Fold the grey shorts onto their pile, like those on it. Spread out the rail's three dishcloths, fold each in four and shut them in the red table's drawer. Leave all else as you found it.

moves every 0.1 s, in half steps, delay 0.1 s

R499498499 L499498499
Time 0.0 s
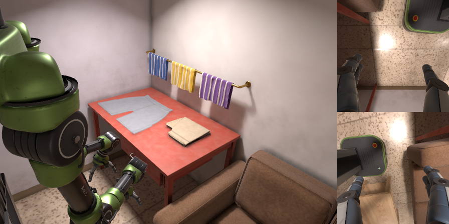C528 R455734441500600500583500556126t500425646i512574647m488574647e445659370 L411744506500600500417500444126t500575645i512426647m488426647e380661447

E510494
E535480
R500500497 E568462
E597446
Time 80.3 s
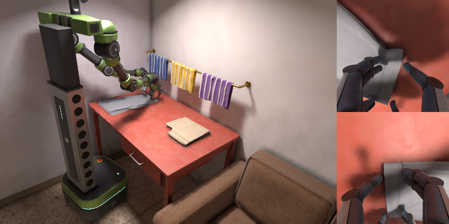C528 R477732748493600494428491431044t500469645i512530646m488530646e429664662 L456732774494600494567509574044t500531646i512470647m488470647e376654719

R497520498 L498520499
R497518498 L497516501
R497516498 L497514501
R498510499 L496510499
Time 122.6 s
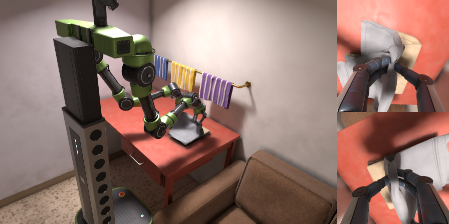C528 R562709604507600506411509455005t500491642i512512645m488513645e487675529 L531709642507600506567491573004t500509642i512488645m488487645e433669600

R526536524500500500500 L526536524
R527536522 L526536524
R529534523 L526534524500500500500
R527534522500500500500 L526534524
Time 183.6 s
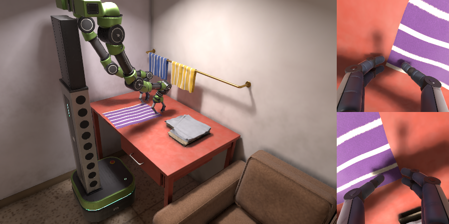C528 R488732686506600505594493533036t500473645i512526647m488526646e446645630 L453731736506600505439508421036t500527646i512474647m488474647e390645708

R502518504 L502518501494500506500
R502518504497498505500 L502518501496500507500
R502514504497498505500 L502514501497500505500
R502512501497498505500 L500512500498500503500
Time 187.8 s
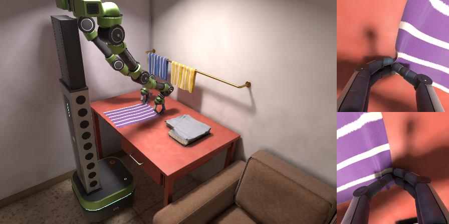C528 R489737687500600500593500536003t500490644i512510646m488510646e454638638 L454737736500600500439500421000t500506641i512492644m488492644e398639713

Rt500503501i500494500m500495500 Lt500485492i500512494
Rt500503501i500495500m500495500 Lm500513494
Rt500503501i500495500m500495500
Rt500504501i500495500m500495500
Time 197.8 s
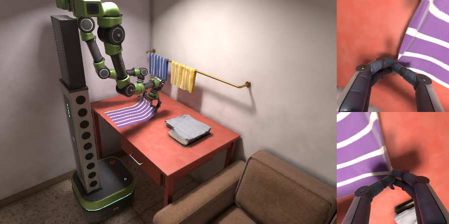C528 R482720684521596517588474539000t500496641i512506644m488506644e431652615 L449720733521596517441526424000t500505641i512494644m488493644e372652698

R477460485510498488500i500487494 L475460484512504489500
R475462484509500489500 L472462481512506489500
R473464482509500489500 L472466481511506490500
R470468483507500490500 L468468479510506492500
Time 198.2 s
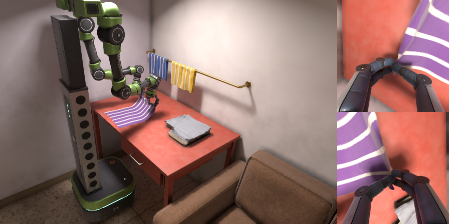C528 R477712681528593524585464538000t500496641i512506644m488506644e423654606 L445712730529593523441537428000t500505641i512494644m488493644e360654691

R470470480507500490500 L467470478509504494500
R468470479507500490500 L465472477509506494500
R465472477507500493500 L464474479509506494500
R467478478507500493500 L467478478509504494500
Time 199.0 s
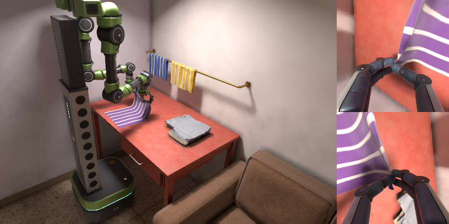C528 R468704675537588530582454535000t500496641i512506644m488506644e414654593 L434704724537588530440547435000t500505641i512494644m488493644e346654685

L495498497
hold
hold
hold
B495500500
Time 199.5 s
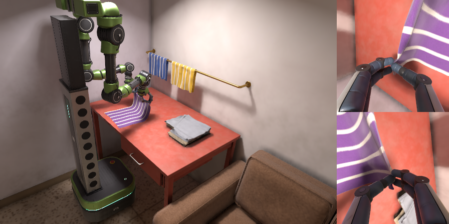C528 R467704675537588530581453535000t500496641i512506644m488506644e413654592 L434704723537588531440548436000t500505641i512494644m488493644e344654684

B483500500
B468500500
B455501501
B446501501
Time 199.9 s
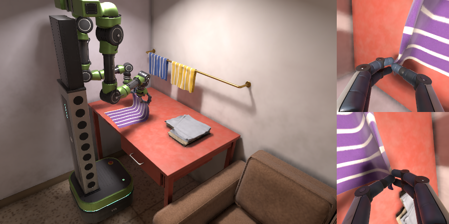C528 R463704671537588530582454535000t500496641i512506644m488506644e408654588 L429704720537588530440547436000t500505641i512494644m488493644e338654680

B441501500
B441501500
B446501501
B455500501
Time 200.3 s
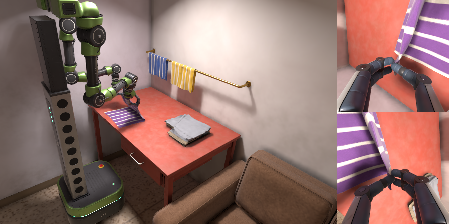C528 R439703654538587531581453535000t500496641i512506644m488506644e383654571 L405703703537587531440548436000t500505641i512494644m488493644e314654663

B468500500
B482500500
hold
hold
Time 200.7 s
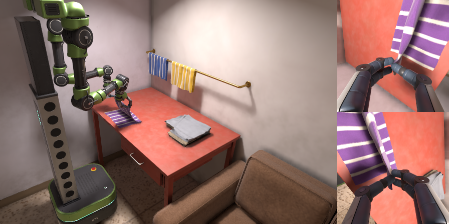C528 R429703647538587531581453535000t500496641i512505644m488506644e376654566 L395703696537587531440548436000t500505641i512494644m488493644e307654657

hold
hold
hold
hold
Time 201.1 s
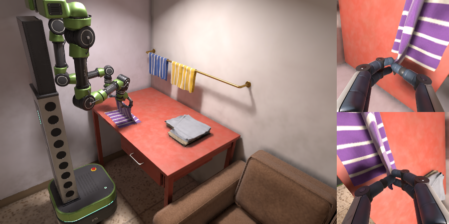C528 R431704649537588530581454535000t500496641i512506644m488506644e376654566 L397704697537588531440548436000t500505641i512494644m488493644e307654658

hold
hold
hold
hold
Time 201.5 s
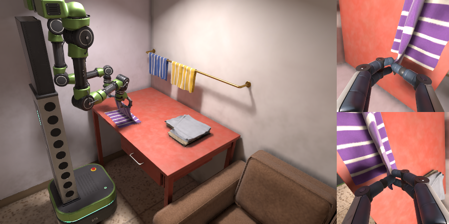C528 R430704648537588531581453535000t500496641i512505644m488506644e376654566 L396704696537588531440548436000t500505641i512494644m488493644e307654658

hold
hold
L498498499
R503496502 L503496502
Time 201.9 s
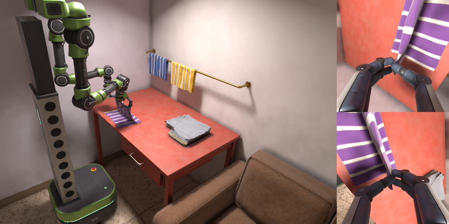C528 R430704648537588531581453535000t500496641i512506644m488506644e376654566 L396704697537588531440548436000t500505641i512494644m488493644e307654658

R510492507501498498500 L510492507503502499500
R521486516 L519486515503504499500
R529482522501498496500 L527482520504506498500
R537480527502496494500 L537480527507506497500
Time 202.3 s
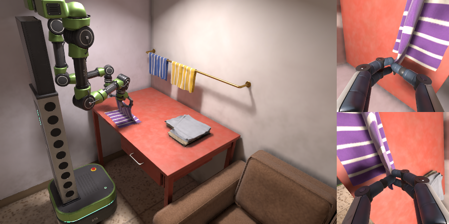C528 R432702650538587531581453535000t500496641i512505644m488506644e378655569 L398702698538587531439549437000t500505641i512494644m488493644e310655659

R542484530500496493500 L544482531507506497500
R547488534501496496500 L547488534504506501500
R549494535498496499500 L549494535
R547502534496498502500 L546500533499502504500
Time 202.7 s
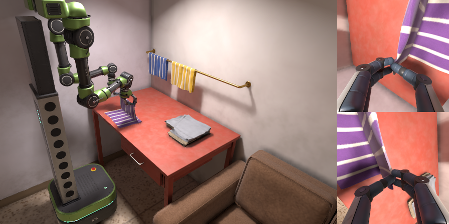C528 R439700655540586532578450537000t500496641i512505644m488506644e382655574 L405700703540586532438551441000t500505641i512494644m488493644e316655661

R541506529 L539506528498502503500
R530506520498500503500 L530506520498500503500
R518506512498500503500 L520506513498500503500
R505504503 L505504503499500502500
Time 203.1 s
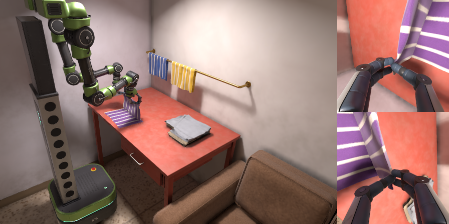C528 R447701661538587531579452539000t500496641i512505644m488506644e388654582 L413701709538587531436549441000t500505641i512494644m488493644e325654666

R493506496 L493506496
R482510488501500498500 L482510488501500498500
R473516482 L473516482
R466522475502498497500 L466522475504502498500
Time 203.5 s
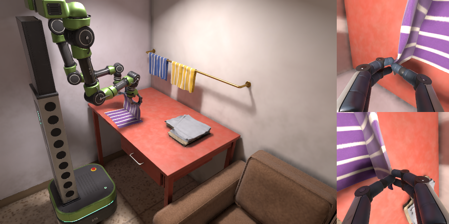C528 R447702661537588530579453539000t500496641i512505644m488506644e388654582 L413702709537588531435548441000t500505641i512494644m488493644e325654666

R461528472502498497500 L461528472
R454534467501498496500 L456534469504504498500
R450538467501498496500 L450538467502502497500
R450540467502498494500 L448542466504502498500
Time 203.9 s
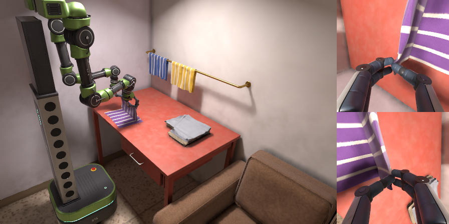C528 R440707656538587531578451539000t500496641i512505644m488506644e383655575 L407707704539587532435550443000t500505641i512494644m488493644e318655662

R451542465 L449542464504502498500
R451542465501498498500 L451542465
R453542466500498500500 L451544465500502500500
R453544466498496503500 L452544468498502503500
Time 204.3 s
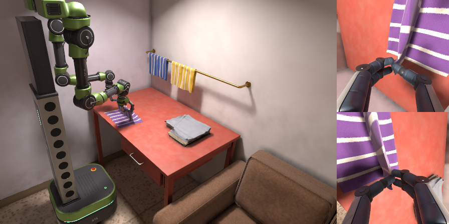C528 R432714650540586532576449540000t500496641i512505644m488506644e377654566 L398715698540585533435552444000t500505641i512494644m488493644e307654658

R454548467 L452546468497502505500
R454548467495498504500 L453546469497502505500
R454548467495498504500 L454548467497502505500
R458544470495498504500 L458544470497502505500
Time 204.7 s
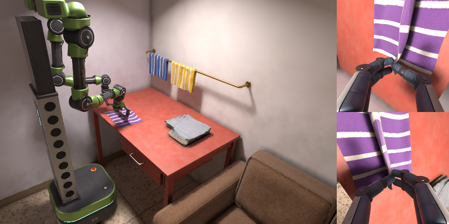C528 R424723645539587532576451542000t500496641i512505644m488506644e374654560 L390723693538587531433550444000t500505641i512494644m488493644e300653655

R459542471496498507500 L459542471497502505500
R465534477496500507500 L465536477497500505500
R473530480 L470530480496500507500
R480522487498500503500 L480520487
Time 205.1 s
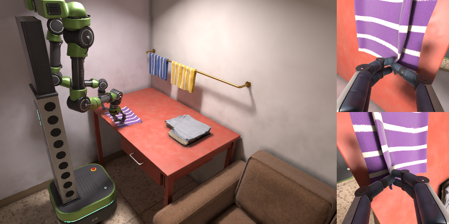C528 R417731640535589529577455544000t500496641i512505644m488506644e373653556 L383731688536589529431546444000t500505641i512494644m488493644e295652654

R487514491498500503500 L487514491496500502500
R492508494 L492508494
hold
hold
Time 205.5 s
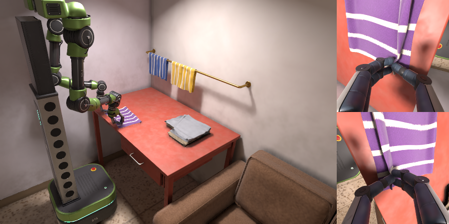C528 R414734638534590528578457545000t500496641i512505644m488506644e372653555 L380734686534590528431544443000t500505641i512494644m488493644e294652654

hold
hold
R495498497498500503500t500512494i500488495m500488495 L496498495498500503500t500487493i500511495m500512495
R490498493494500506500t500504498i500496498m500496498 L491498492494500508500t500495498i500503498m500504498
R486498493492500509500t500490503i500509501m500509501 L488498490493500510500t500509502i500492501m500492501
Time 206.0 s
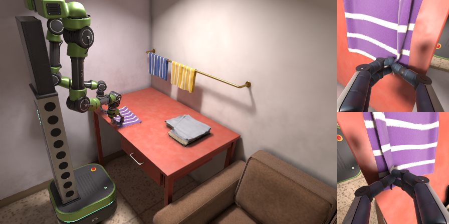C528 R413734637533591527579458545000t500496641i512505644m488506644e372653556 L379734685533590527430543443000t500505641i512494644m488493644e294652654

R484498492491500511500t500482504i500516502m500516502 L486500488492500512500t500517504i500485502m500486502
R485498490491500511500t500480504i500517502m500517502 L486500488491500511500t500519504i500484502m500485502
R485498490492500512500t500488503i500511502m500510502 L488498490491500511500t500512503i500490502m500491502
R485500490492500512500t500496501i500504501 L486498488491500511500t500504501i500496501m500496501
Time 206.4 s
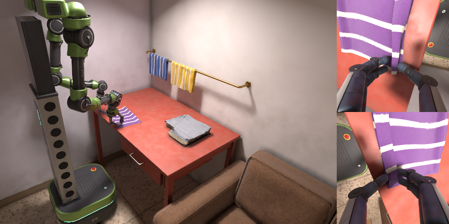C528 R411734636527594522581465547025t500479645i512520646m488521646e373653557 L377734683527594522427535441025t500521645i512480646m488480646e296652655

R484500492491500511500 L486498488491500511500
R486500493491500511500 L486500488491500511500
R486498493491500511500 L486500488492500512500
R485498490492500512500 L486500488492500512500
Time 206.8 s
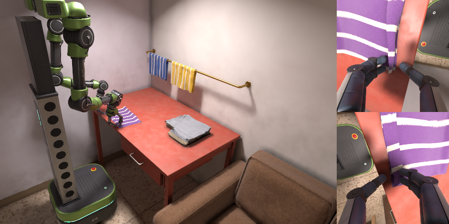C528 R408734634520597516584475549029t500477646i512522647m488522647e374654559 L374734681520597516425526439028t500523646i512478647m488478647e298653655

R485498490493500510500t500497500i500504500m500503500 L488498490493500510500t500504500i500496500m500496500
R488492492497502505500t500494500i500506500m500506500 L490490493495498504500t500506500i500494500m500494500
R492482494503506499500 L492482494499494497500i500495500
R492468494509512494500 L492468494505488489500
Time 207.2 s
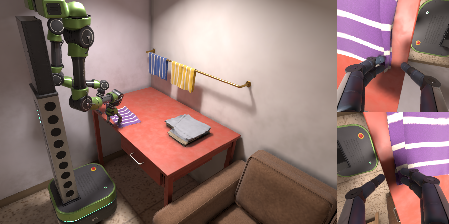C528 R406733633516598513585479549036t500473646i512526647m488526647e374654560 L372733680516598513425521438036t500527646i512474647m488474647e298653655

R492456494514518490500 L493456493508482484500
R493448496517522489500 L495448497507478483500
R497446501517526492500 L499446502503474481500
R500448507518528495500 L504450512500472481500
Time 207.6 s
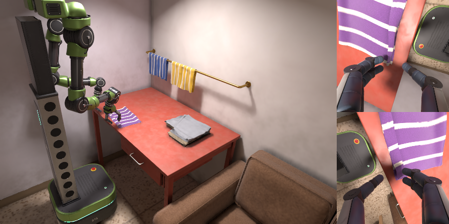C528 R405725632523595519588471537040t500471646i512528647m488528647e371652553 L372725679523595519434530431040t500529646i512472647m488472647e292651653

R503452514517528497500 L508452520499472483500
R504456519516528498500 L516456527500472486500
R506462521514526497500 L518462531500474486500
R506470521511520498500 L516470527501480488500
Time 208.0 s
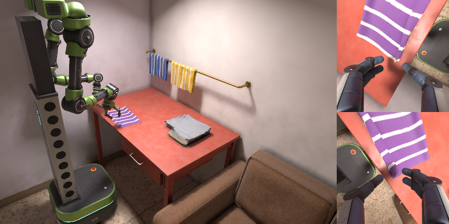C528 R405717635529593524592467518040t500471646i512528647m488528647e369651548 L374717683529593523451535421040t500529646i512472647m488472647e288650649

R504480515508514498500 L512480522499486490500
R502490508506508499500
L503496507
hold
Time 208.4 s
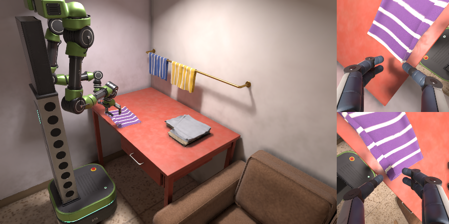C528 R406714638532591525593465509040t500471646i512528647m488528647e369650547 L376714687532591525459537417040t500529646i512472647m488472647e289650647

hold
hold
R503502499499496502500 L501502498501502503500
R504506501496492502500 L502506497499506504500
R510514499492486502500 L505512496500512507500
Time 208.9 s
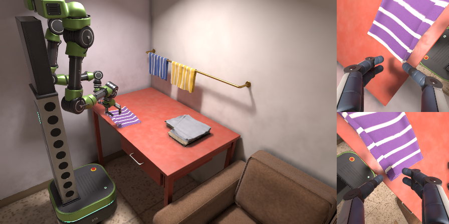C528 R407714638531591526593465510040t500471646i512528647m488528647e369651547 L376714687531592525458537417040t500529646i512472647m488472647e289650648

R514520500488482504500 L506520494501516510500
R517528499485478504500 L508528496499520512500
R516532501484476506500 L509532494500522514500
R514536500484474506500 L507536493500524514500
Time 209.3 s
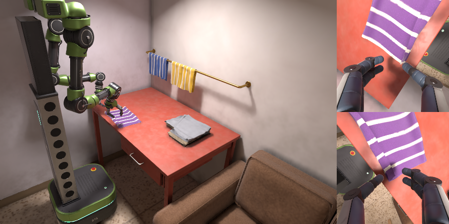C528 R409718638526594522592469523040t500471646i512528647m488528647e370652552 L377718686528593522448534422040t500529646i512472647m488472647e292651650

R514538500485474504500 L507538493500524514500
R512540496484474506500 L506540492497522515500
R511544495484474506500 L507542493497522515500
R509546497485476509500 L504544493495520516500
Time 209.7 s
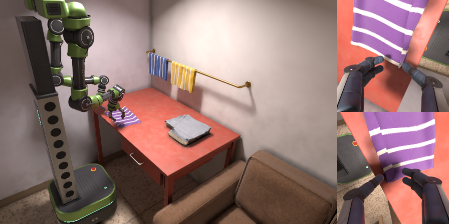C528 R411725637520597517588475540040t500471646i512528647m488528647e374654560 L378725685522596518435529430040t500529646i512472647m488472647e298653654

R509546497485480509500 L504546493495518516500
R507538497487484508500 L503538495494514513500
R502528497491488506500 L501528496496510509500
R499516497 L499514497498506503500
